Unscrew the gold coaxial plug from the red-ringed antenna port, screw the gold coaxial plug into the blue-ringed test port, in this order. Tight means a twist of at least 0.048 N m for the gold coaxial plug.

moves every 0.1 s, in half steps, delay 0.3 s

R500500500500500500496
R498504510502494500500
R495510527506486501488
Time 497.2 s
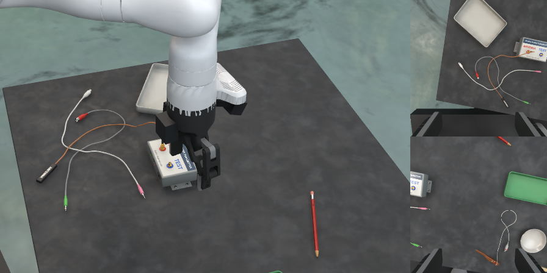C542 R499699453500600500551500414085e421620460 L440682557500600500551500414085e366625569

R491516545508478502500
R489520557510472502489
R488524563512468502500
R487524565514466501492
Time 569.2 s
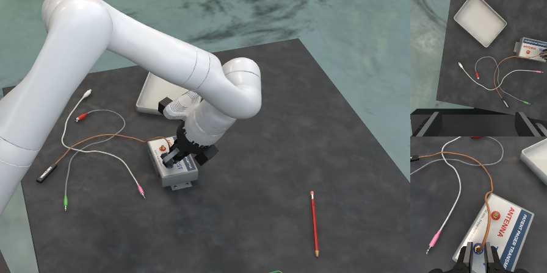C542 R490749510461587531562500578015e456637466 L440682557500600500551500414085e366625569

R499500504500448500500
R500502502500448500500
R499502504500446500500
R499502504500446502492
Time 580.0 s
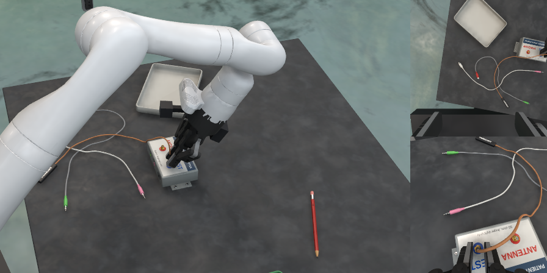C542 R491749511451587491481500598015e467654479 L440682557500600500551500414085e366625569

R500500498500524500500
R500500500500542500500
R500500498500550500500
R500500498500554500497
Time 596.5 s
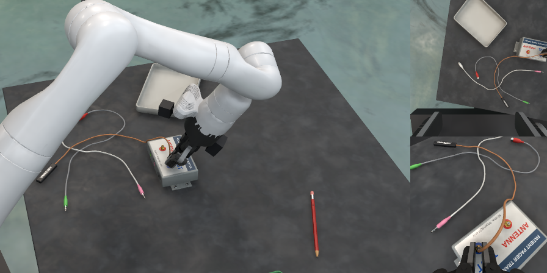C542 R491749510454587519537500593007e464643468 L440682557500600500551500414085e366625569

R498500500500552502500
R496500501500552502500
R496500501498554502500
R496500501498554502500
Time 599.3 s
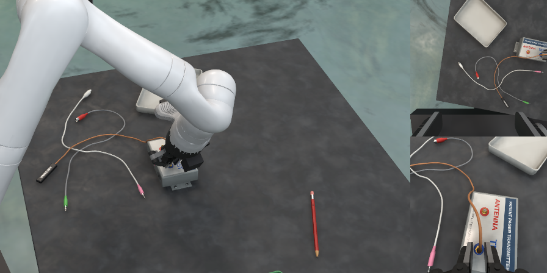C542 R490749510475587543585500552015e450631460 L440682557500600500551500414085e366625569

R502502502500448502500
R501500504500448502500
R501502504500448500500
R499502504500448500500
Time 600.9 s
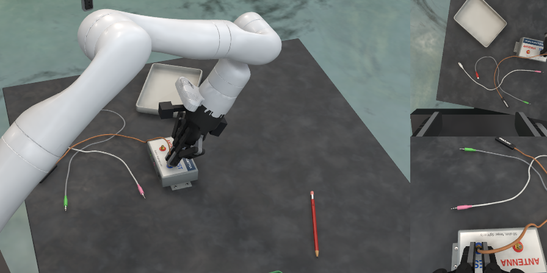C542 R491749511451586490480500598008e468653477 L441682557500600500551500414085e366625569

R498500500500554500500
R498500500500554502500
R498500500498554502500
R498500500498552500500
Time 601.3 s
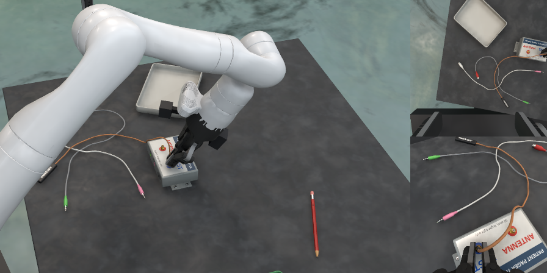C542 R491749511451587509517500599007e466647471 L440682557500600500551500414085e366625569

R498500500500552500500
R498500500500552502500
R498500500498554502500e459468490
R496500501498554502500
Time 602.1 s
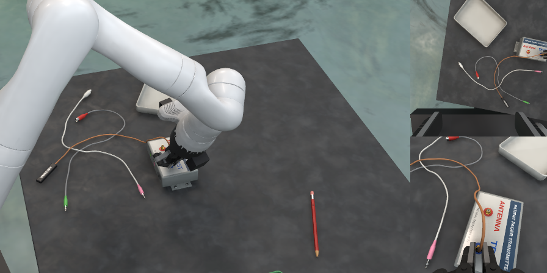C542 R490749509474586543585499553007e451631460 L440682557500600500551500414085e366625569

R497500504498552502500
R497502504500552502500
R497502504500548502500
R498502502500530502500
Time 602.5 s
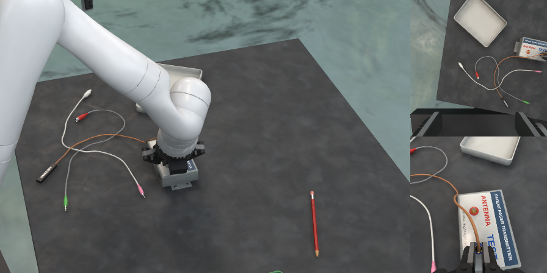C542 R489749509493586550599499514007e440625456 L440682557500600500551500414085e366625569

hold
hold
hold
R500502502500496500507
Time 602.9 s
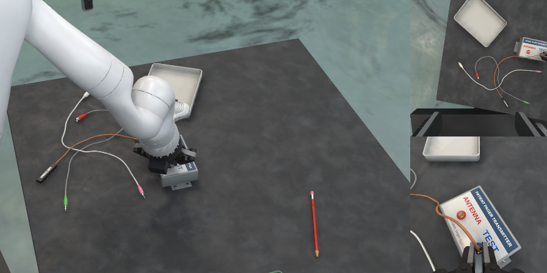C542 R489749509511586549598499479007e431621454 L441682557500600500551500414085e366625569

R500502502500494500500
R500502502500490500500
R500502502500484500500
R502500502500470500500
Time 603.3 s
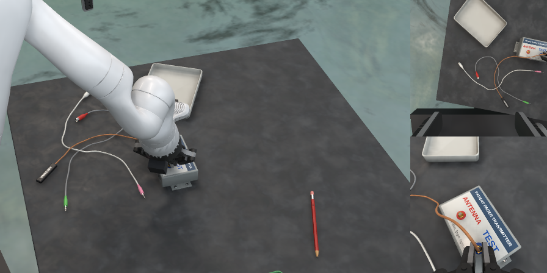C542 R489749509510586549598500481007e432621454 L440682557500600500551500414085e366625569

R504498499500456500500
R504500499500448500500
R504502499500446502500
R504500501500446502500
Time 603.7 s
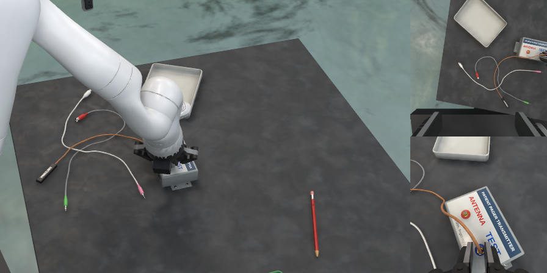C542 R489750510503586550600500495015e435622455 L440682557500600500551500414085e366625569

R504500501500448500500
R504500501500448500500
R504500501500446502500
R502502502500446502500
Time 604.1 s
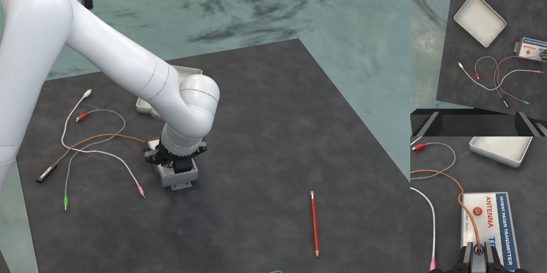C542 R489749510483587547594500534015e446628458 L440682557500600500551500414085e366625569

R502502502500448500500
R502502502502448500500
R501500504502448502500
R501502504500448502500
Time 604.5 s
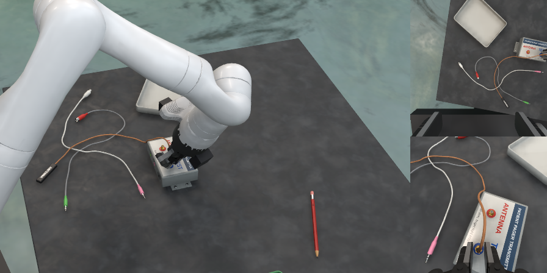C542 R490749510466587536573500568015e456635462 L440682557500600500551500414085e366625569

R501500504500446500500
R499500504500446500500
R499502504498448500500
R499502504498448500500
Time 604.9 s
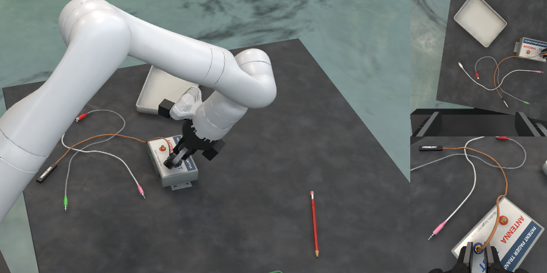C542 R490749510454586521541500591015e463643466 L440682557500600500551500414085e366625569

R499502504500446500492
R499500504500448500500
R499500504500452502500
R500502502498472500500
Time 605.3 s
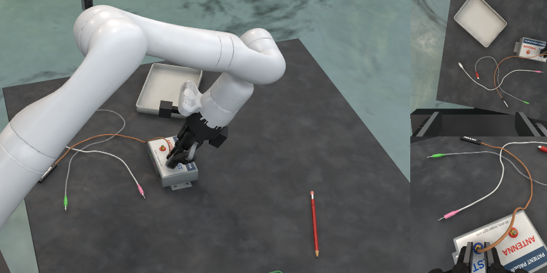C542 R491749511450587501501500600015e467650473 L440682557500600500551500414085e366625569

R500502500498498500500
R500502500500524500500
R500502498502542500500
R500502498500552500497
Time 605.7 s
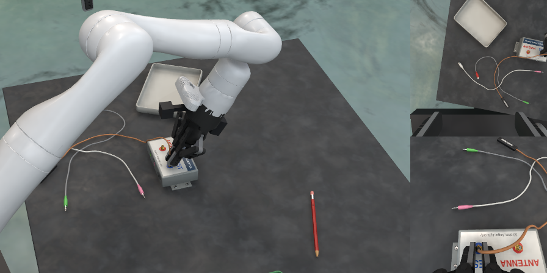C542 R491749511452587484469500595008e468656480 L441682557500600500551500414085e366625569

R498502498500554500504e487468473
R498502500500554500500
R498502500498554500500
R498502500498554502500
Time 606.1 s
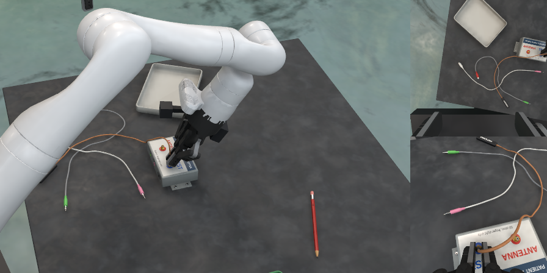C542 R491749511450587498496500600007e468651474 L440682557500600500551500414085e366625569

R498502500498552502500
R498502500498552502500
R498502500498554500500
R498502500500554500500
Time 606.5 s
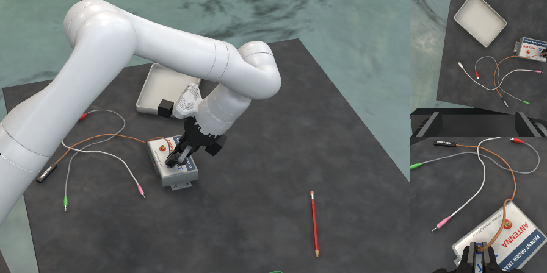C542 R490749510455587521542499591007e462641466 L440682557500600500551500414085e366625569

R498502500500554502500
R498502502498552502500
R496502501498552502500
R496502501498552502500
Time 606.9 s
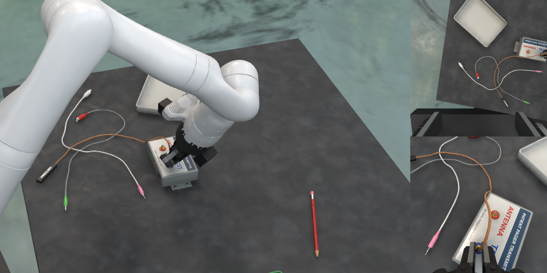C542 R490749510466587537572499570007e456635461 L440682557500600500551500414085e366625569

R498502502500552502500
R497502504500552502500
R497502504500554502500
R497502504498554502500
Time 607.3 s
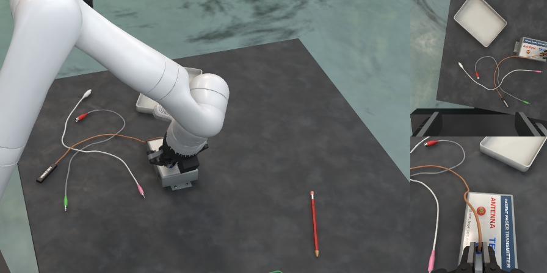C542 R490749509486587548595499530008e443626456 L440682557500600500551500414085e366625569

R498502502500548502500
R498502502500528502500
hold
R500502502500500502500
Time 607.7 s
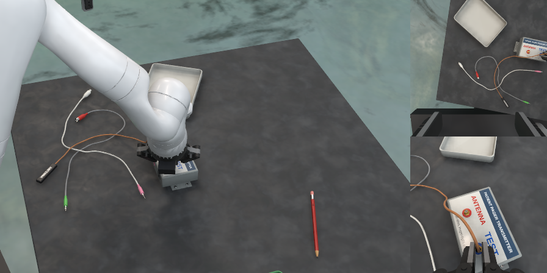C542 R489749509504587550600499493008e435622455 L440682557500600500551500414085e366625569

hold
R500502502500498500510
R500502502500496500507
R500502502500494500500
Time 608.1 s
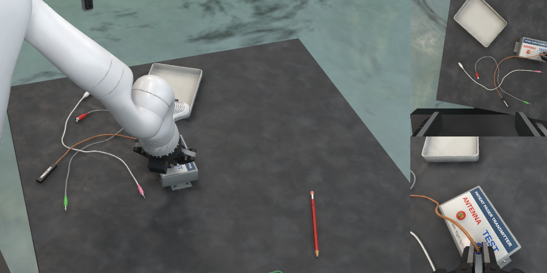C542 R489749509510587549598500480008e431621454 L440682557500600500551500414085e366625569

R500502502500490500500
R500502502500484500500
R504498501500470500500
R504498501500454500500
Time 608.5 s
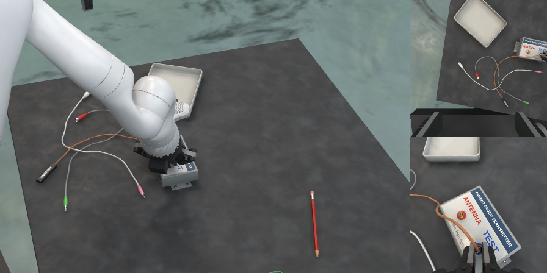C542 R489750509509587549598500483012e432621454 L440682557500600500551500414085e366625569

R504500501500448500500
R502500498500446502500
R502500498500446502500
R504502499500448500500
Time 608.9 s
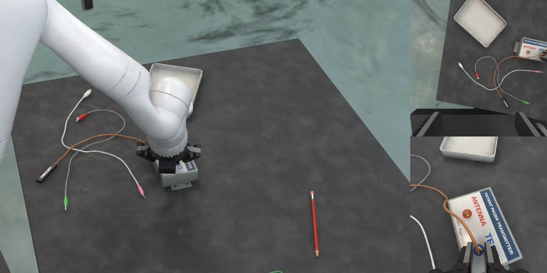C542 R489749510499587550600499504015e438623455 L440682557500600500551500414085e366625569

R502502502502448500500
R504500503500446502500
R504500503500446502500
R502502502500448500500
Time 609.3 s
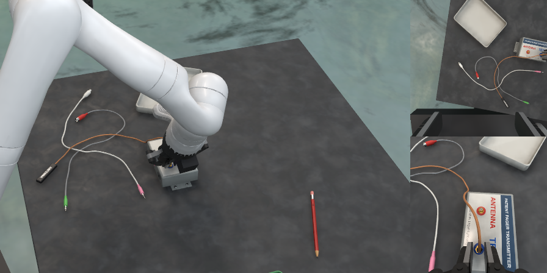C542 R490750510477587544588499547015e451631459 L440682557500600500551500414085e366625569

R502502502500448500500
R501500504500448502500
R501500504500446502500
R499502504500446500500
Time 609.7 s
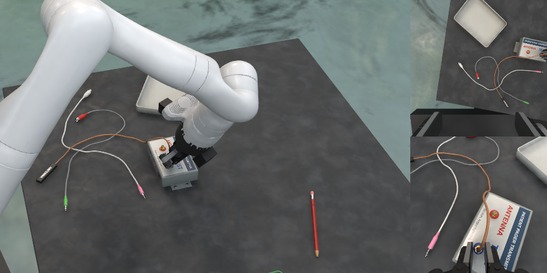C542 R490749510461587531562500578015e460638463 L440682557500600500551500414085e366625569

R499502506500448500500
R499502504500448500500
R500500502500448500500
R499500504500448502492
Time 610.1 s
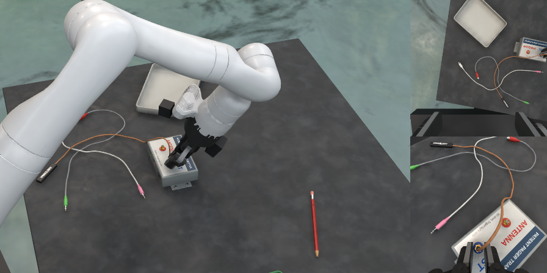C542 R491749510453587515531500595015e465645468 L440682557500600500551500414085e366625569

R499500506498446502500
R499502504498450500500
R498502502500472500500
R500502498500498500500
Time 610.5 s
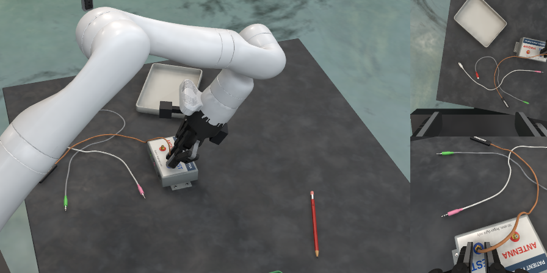C542 R491749511450587496491499600015e468652475 L440682557500600500551500414085e366625569

R500502500500524500497
R500502500500542500500e494478478
R500502498500552500500
R498502500500554500500
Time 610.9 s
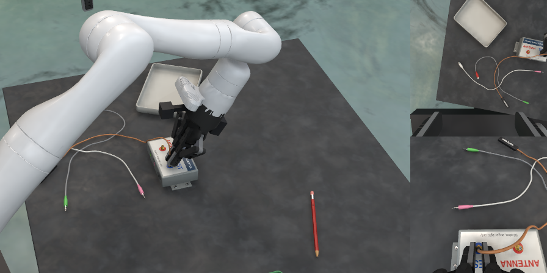C542 R491749511452586485470500595008e469656479 L440682557500600500551500414085e366625569

R498502500500554500500
R498502500500554500500
R498502500498554500500
R498502500498554502500
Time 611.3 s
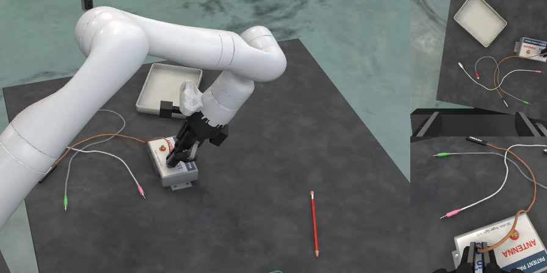C542 R491749511450587503506500600007e467650473 L440682557500600500551500414085e366625569

R498502500500554502500
R498502500500552500500
R498502500498552500500
R498502500498554502500
